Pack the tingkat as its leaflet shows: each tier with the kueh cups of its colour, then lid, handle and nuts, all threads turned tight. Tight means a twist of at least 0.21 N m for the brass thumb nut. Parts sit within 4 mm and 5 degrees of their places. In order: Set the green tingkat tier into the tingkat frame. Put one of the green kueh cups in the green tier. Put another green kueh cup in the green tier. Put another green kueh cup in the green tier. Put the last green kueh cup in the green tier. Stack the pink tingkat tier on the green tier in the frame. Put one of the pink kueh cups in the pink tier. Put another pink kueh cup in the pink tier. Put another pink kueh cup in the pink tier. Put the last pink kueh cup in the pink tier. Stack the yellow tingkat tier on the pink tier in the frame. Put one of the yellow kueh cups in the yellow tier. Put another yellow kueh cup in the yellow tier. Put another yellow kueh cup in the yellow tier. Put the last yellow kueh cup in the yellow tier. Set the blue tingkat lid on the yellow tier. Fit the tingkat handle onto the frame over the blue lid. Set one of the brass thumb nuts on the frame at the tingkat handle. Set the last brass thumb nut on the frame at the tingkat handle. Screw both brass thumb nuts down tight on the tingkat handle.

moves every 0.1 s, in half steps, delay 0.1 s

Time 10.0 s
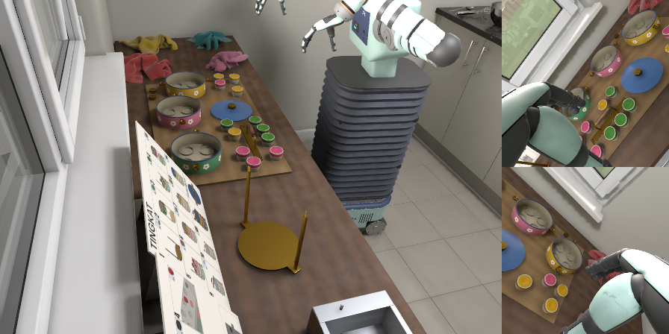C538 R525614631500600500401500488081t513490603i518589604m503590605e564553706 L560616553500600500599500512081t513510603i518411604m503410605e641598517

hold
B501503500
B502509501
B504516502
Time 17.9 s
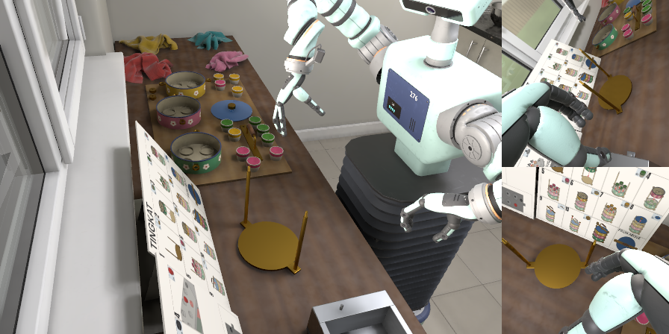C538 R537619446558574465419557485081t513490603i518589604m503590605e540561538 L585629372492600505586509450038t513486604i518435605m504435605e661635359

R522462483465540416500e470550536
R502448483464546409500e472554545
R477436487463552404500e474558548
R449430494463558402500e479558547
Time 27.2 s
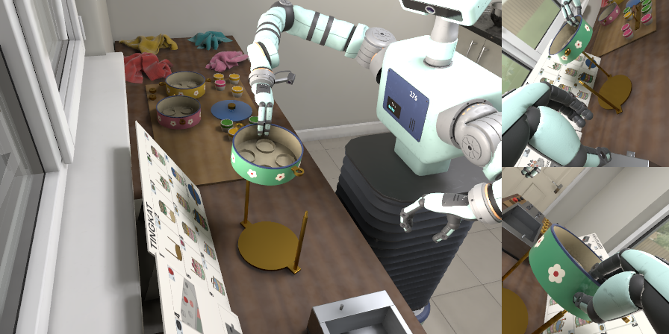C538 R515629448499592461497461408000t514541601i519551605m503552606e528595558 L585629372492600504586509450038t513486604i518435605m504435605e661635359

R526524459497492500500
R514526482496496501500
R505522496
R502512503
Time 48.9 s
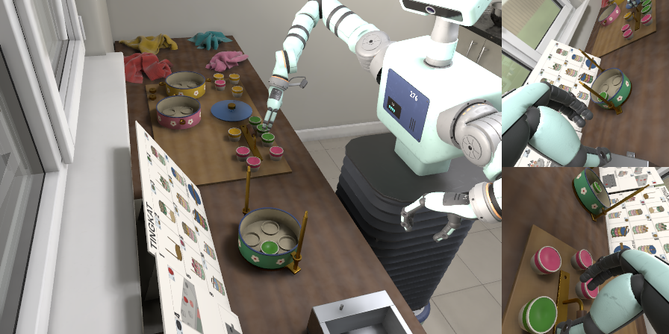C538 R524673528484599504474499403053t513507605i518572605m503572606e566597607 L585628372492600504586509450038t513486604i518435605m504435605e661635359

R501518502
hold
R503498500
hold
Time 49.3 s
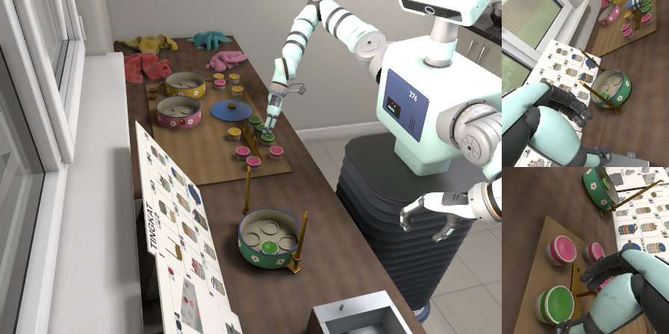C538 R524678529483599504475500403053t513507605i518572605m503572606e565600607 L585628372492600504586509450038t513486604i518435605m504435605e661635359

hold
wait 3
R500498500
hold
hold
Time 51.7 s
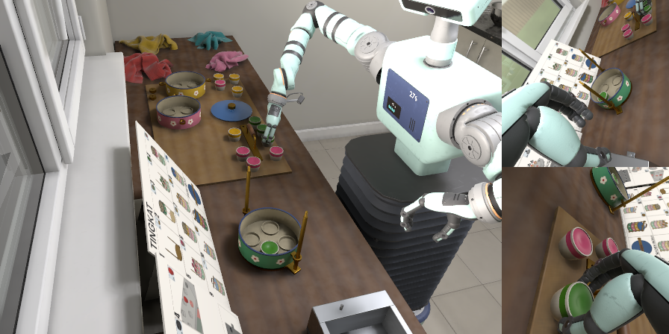C538 R524687528483599504476500403040t513511605i518564605m503563606e562606606 L585628372492600504586509450038t513486604i518435605m504435605e661635359

Rt500509499i499497500m500497499
Rt501513498i499495499m500496499
R501488502i500494499
R501472502t500512498i500492498m501494498
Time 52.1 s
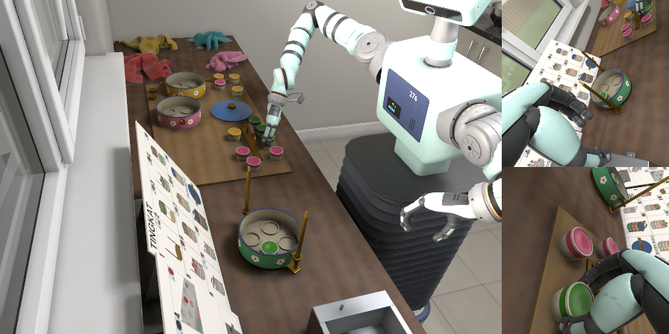C538 R524687528483599504476500403039t513512604i517563606m503563606e562606606 L585628372492600504586509450038t513486604i518435605m504435605e661635359

R502450499
R501430494500504500500
R497418480501508502500
R494412459501514502500
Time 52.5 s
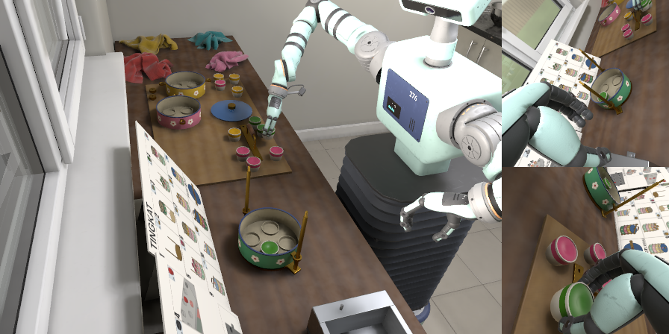C538 R524677528483599505475500403038t513512604i518562605m504562605e565600607 L585628372492600504586509450038t513486604i518435605m504435605e661635359

R489420440500520500500e463492476
R484432424498526501500
R482438415498530501500
R485442413498530501500
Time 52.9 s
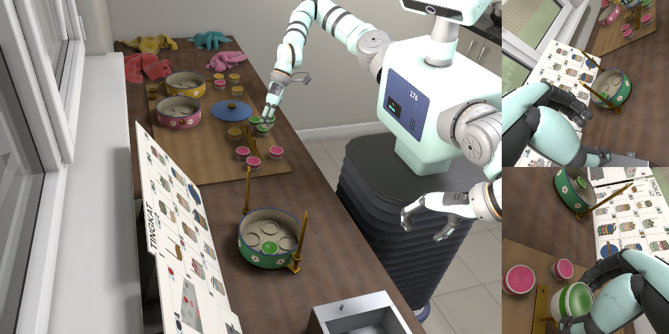C538 R521660515484598508461501408038t513512604i518562605m504562605e557598602 L585628372492600504586509450038t513486604i518435605m504435605e661635359

R491442413498530501500
R497440416498532501500
R506438417500532500500
R513438416500532500500
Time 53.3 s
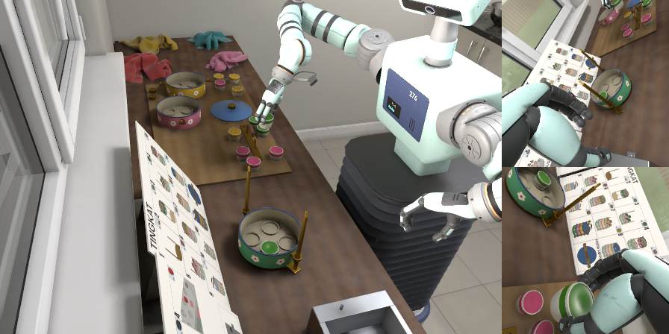C538 R518648496486598511440500420038t513512604i518562605m504562605e540599584 L585628372492600504586509450038t513486604i518435605m504435605e661635359

R515442415498534501500
R516446414498534501500
R515454412498534501500
R514462410498536501500
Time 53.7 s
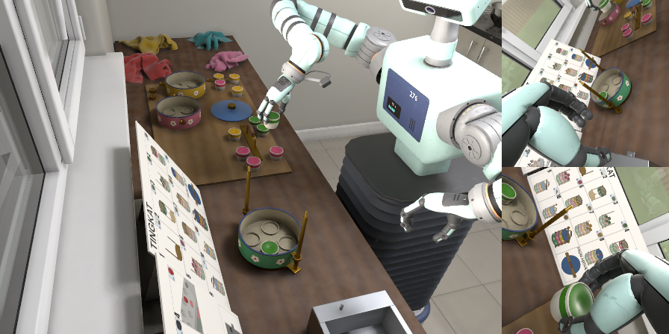C538 R521635476489598514422500437038t513512604i518562605m504562605e530588559 L585629372492600504586509450038t513486604i518435605m504435605e661635359

R510472409498536501500
R506484407498536501500
R503492406498536501500
R500496406497536500500
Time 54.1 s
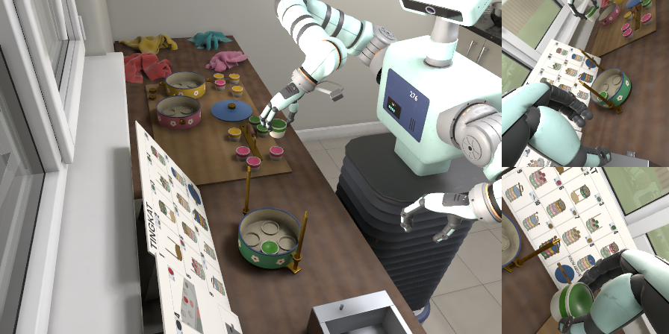C538 R523630455493598517408500461038t513512604i518562605m504562605e532577530 L585629372492600504586509450038t513486604i518435605m504435605e661635359

R498502407497534500500
R498512407498534501500
R499536424498528501500
R501570456497516502500
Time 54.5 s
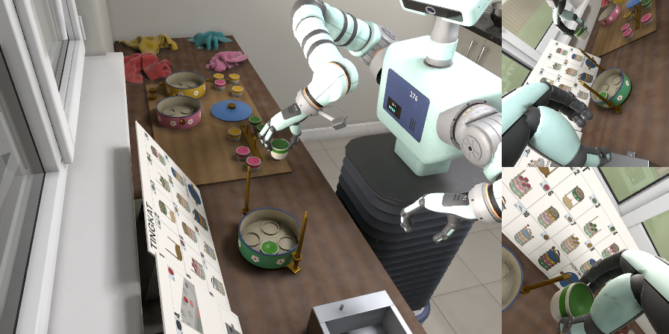C538 R522631434498598519401500488038t513512604i518562605m504562605e542577503 L585629372492600504586509450038t513486604i518435605m504435605e661635359

R499594483496508501500
R497602500t501513498i500494499m499495499
R499602506
R502602503
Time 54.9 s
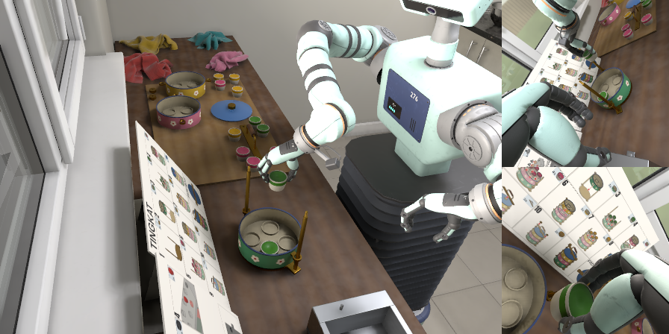C538 R522650427499598518400500496038t513512604i518562605m503562605e544588494 L585629372492600504586509450038t513486604i518435605m504435605e661635359

R503596500
R501584502
R502568503
R501548504
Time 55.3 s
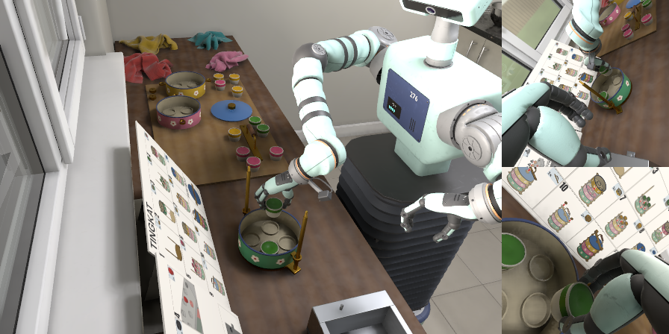C538 R522672427499598518400500496038t513512604i518562605m502563605e543602491 L585629372492600505586509450038t513486604i518435605m504435605e661635359

R501526504
R502508503
hold
hold
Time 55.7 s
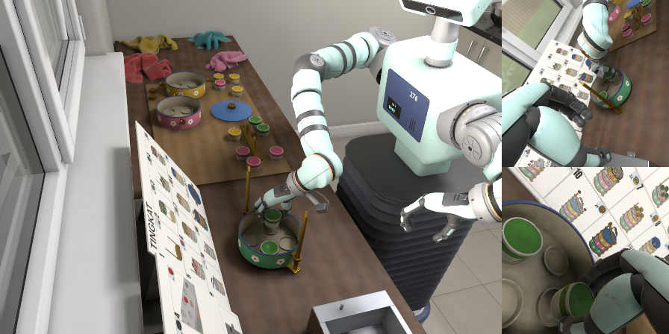C538 R522679427499598517400500496038t513512604i518562605m502563605e543607490 L585628372492600504586509450038t513486604i518435605m504435605e661635359

hold
hold
R501494504
hold
hold
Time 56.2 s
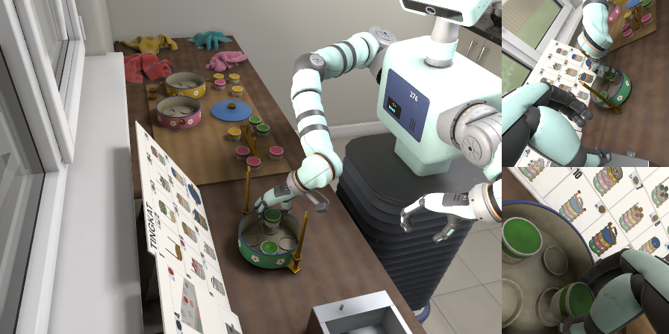C538 R522679427499598517400500496038t513512604i518562605m502563605e543607491 L585629372492600505586509450038t513486604i518435605m504435605e661635359

hold
R500508503
R500520503499500498500
R501522502
R501518502
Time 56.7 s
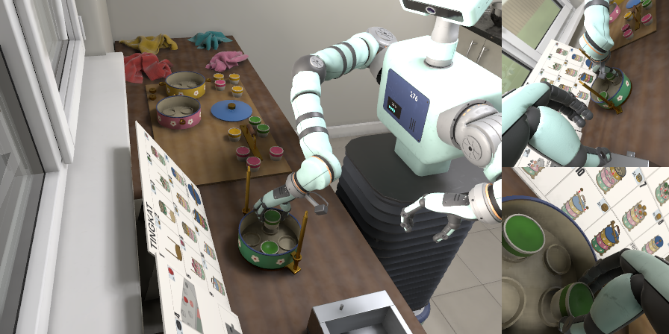C538 R522681427499599517400500496038t513512604i518562605m502563605e543608491 L585629372492600504586509450038t513486604i518435605m504435605e661635359

R502510503498500501500
hold
hold
Rt500512499m501495499
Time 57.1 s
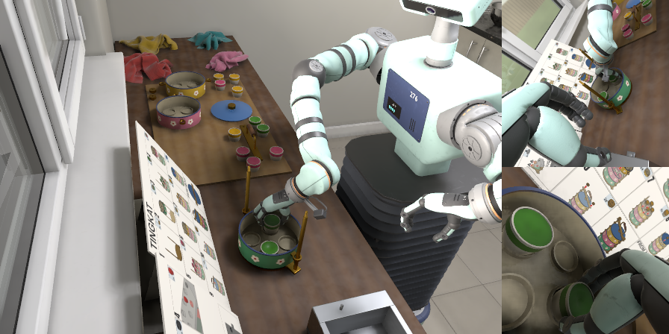C538 R522685427499599517400500496038t513512604i518562605m502563605e544610490 L585629372492600504586509450038t513486604i518435605m504435605e661635359

Rt500509499i500495499m501496499
Rt500503500i500498500m500499500
Rt500499500i500501500m499500500
Rt500499500i500501500m499501500
R501494502t500499500i500502500m500502500
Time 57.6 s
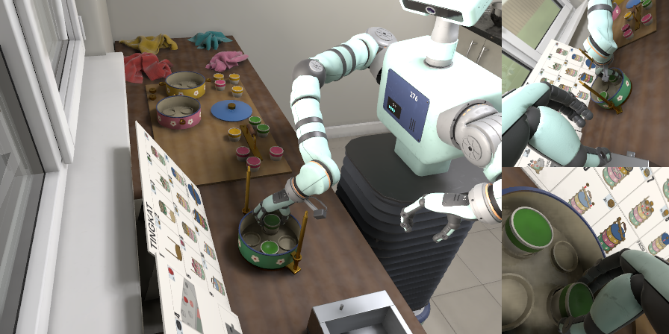C538 R522685427499599517400500496040t513511604i518563605m503563606e544610490 L585629372492600504586509450038t513486604i518435605m504435605e661635359

R501478502t500498500i500503500m500503500
R501458502t500495500i500507500m500507500
R501434504t500495500i500507500m501507500
R501414504t500498500
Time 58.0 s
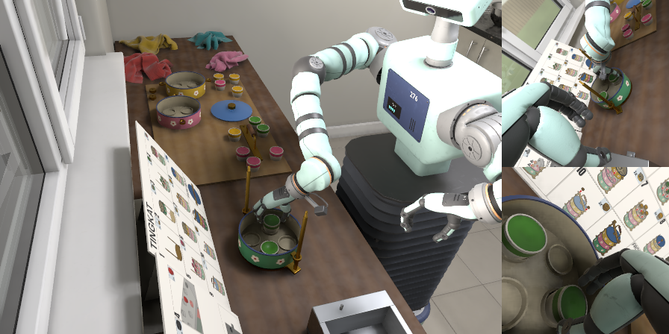C538 R522680427499599516400500496046t513508604i518567605m502567606e543608491 L585629372492600505586509450038t513486604i518435605m504435605e661635359

R502400503
R501392502
R501388502
R502390509500498500500
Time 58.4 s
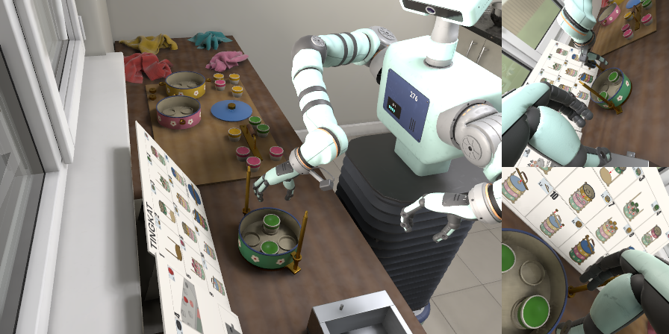C538 R522660427499599516400500496053t513506604i518572605m503572606e542594494 L585629372492600505586509450038t513486604i518435605m504435605e661635359

R502404532500490500500
R500422558499482498500
R498454588496474498500e452474601
R497484606496470498500
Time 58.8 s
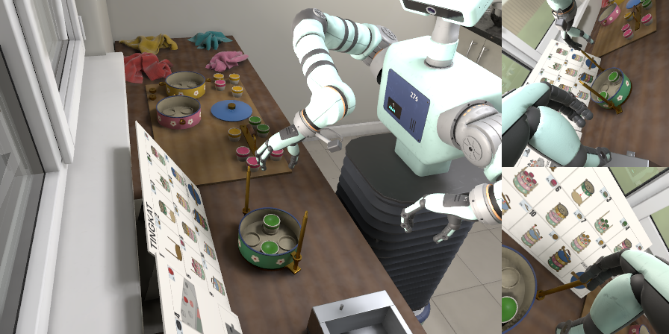C538 R522639433498599515401500488053t513506604i518572605m503572606e540580504 L585629372492600505586509450038t513486604i518435605m504435605e661635359

R498500614496466498500 L501496504499500498500
R496508612498466497500
R494512612499466498500
R491518611498464497500
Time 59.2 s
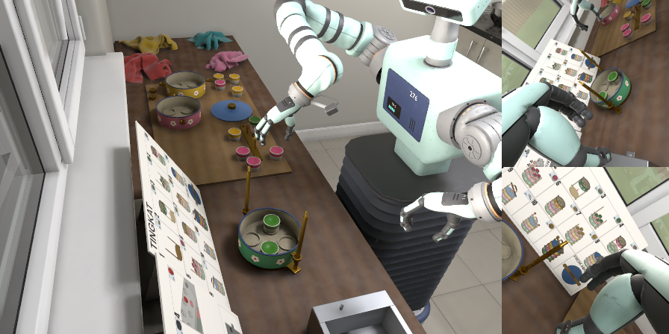C538 R521638457495599511407499464053t513506604i518572605m503572606e530581533 L585628372493600504586508450038t513486604i518435605m504435605e661635359

R487526610498464497500
R483530608498466497500
R480534604498468497500
R479540603498468497500
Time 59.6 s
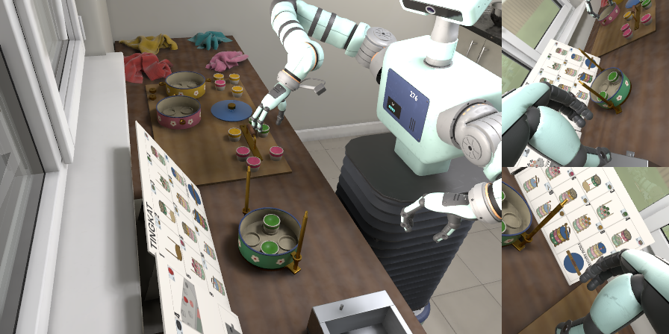C538 R518643480494600507420499440053t513506604i518572605m503572606e531591566 L585628372493600504586509450038t513486604i518435605m504435605e661635359

R482540600498466497500
R488538601499466496500
R496538602499468496500
R503538602498468497500
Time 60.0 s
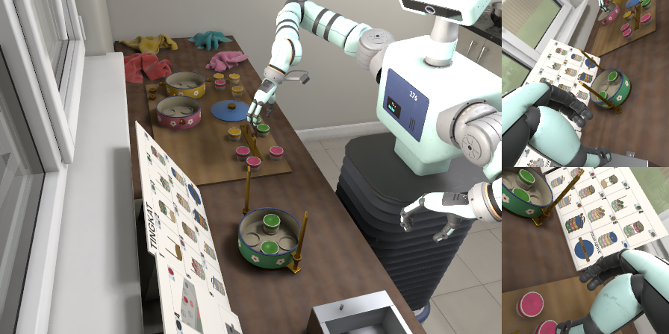C538 R514652502496600503437500422053t513506604i518572605m503572606e546598591 L585628372493600504586508450038t513486604i518435605m504435605e661635359

R511538601498468497500
R515536600499468496500
R518536600500470497500
R517540596500470497500
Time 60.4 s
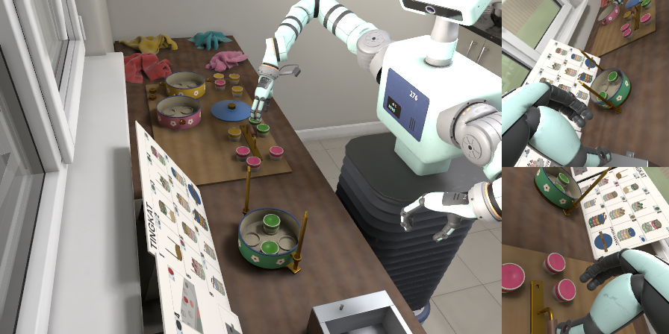C538 R517661525498600501457500410053t513506604i518572605m503572606e563595605 L585628372493600504586508450038t513486604i518435605m504435605e661635359

R515550577500476497500
R512560554499482498500
R507554528
R503538510502496499500
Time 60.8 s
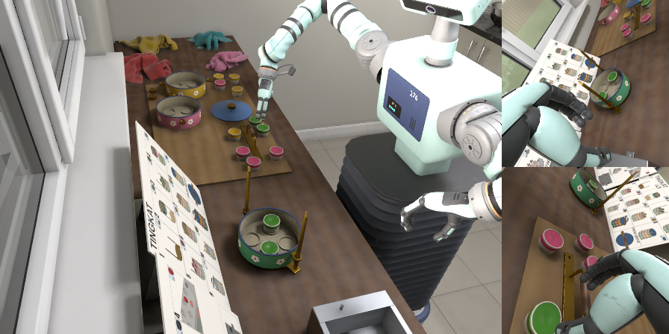C538 R520672542500600499474499404053t513506604i518572605m503572606e571594608 L585628372493600504586508450038t513486604i518435605m504435605e661635359

R502518503
hold
hold
hold
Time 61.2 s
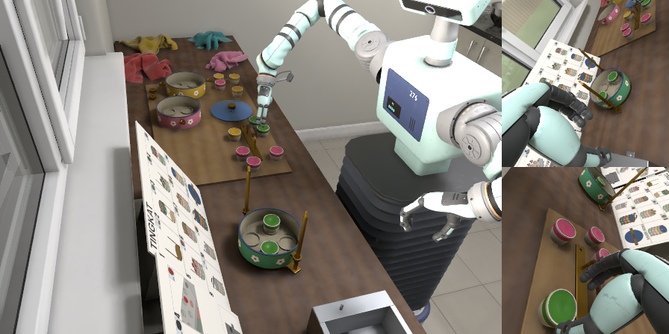C538 R520678543501600500475500403053t513506604i518572605m503572606e569596608 L585628372493600504586508450038t513486604i518435605m504435605e661635359

hold
hold
R502498499
R502500496
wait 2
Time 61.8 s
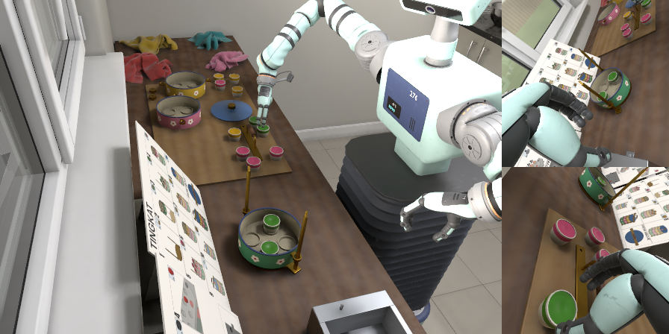C538 R520678543500600500475500403053t513506604i518572605m503572606e569596608 L585628372493600504586508450038t513486604i518435605m504435605e661635359

R501496502
hold
R501506502
R504524502500500503500
R504536502
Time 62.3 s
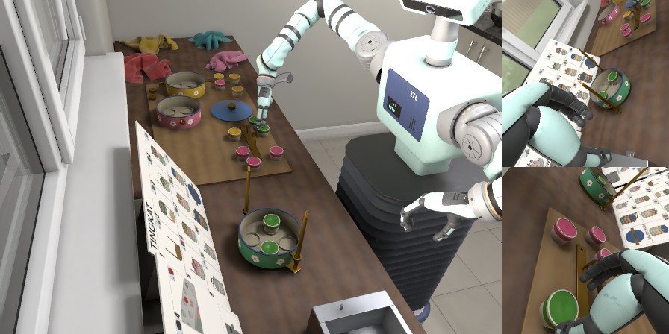C538 R520680543500600500475500403053t513506604i518572605m503572606e568597608 L585628372493600504586508450038t513486604i518435605m504435605e661635359

R501536502
R501526502500500500500
hold
hold
